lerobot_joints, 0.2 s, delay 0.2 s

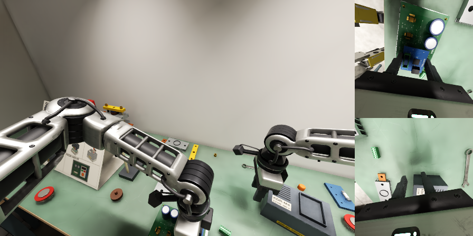R joints 99 41 -115 102 -87 70 -21, 439 -181 101, 0 0 -100, 99 -16 0, 37. L joints 90 17 -107 118 -99 75 4, 298 17 84, 0 0 -100, 99 -15 0, 57. Torso joints 426. Base. Camera 127 18 524, 85 17 -50, 19 -98 0
{"right_j1.pos": 98.5, "right_j2.pos": 41.2, "right_j3.pos": -114.6, "right_j4.pos": 102.3, "right_j5.pos": -87.5, "right_j6.pos": 70.2, "right_j7.pos": -21.4, "right_grip.pos": 34, "left_j1.pos": 89.5, "left_j2.pos": 17.1, "left_j3.pos": -107.5, "left_j4.pos": 118.5, "left_j5.pos": -99.2, "left_j6.pos": 74.8, "left_j7.pos": 3.9, "left_grip.pos": 51, "t1.pos": 425.7, "forward.pos": 0.0, "left.pos": 0.0, "turn_left.pos": 0.0}

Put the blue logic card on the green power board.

{"right_j1.pos": 98.6, "right_j2.pos": 41.1, "right_j3.pos": -114.5, "right_j4.pos": 102.1, "right_j5.pos": -87.2, "right_j6.pos": 70.4, "right_j7.pos": -21.5, "right_grip.pos": 34, "left_j1.pos": 89.0, "left_j2.pos": 17.2, "left_j3.pos": -108.1, "left_j4.pos": 118.3, "left_j5.pos": -99.7, "left_j6.pos": 74.4, "left_j7.pos": 3.6, "left_grip.pos": 43, "t1.pos": 424.0, "forward.pos": -0.1, "left.pos": -0.1, "turn_left.pos": 0.0}
